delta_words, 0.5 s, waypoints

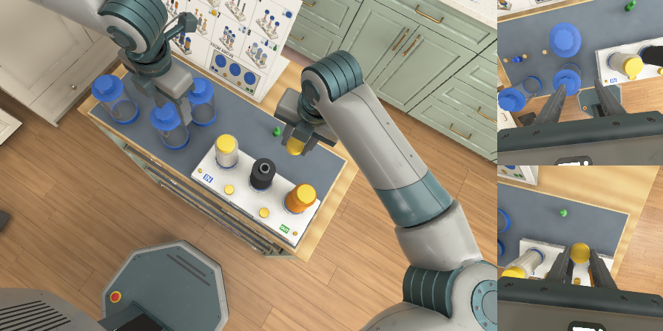R 143 615 250, 1 100 1, 87 0 -49, 41. L -137 577 311, 1 100 0, 81 -1 -59, 62. Base. Camera 785, 5 95 30, 100 -5 0

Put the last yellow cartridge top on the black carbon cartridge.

R left 72 up 26 near 55 tipnear 1 tipleft 1 close 10 L left 35 down 11 away 18 ccw 2 tipleft 1 B500500500
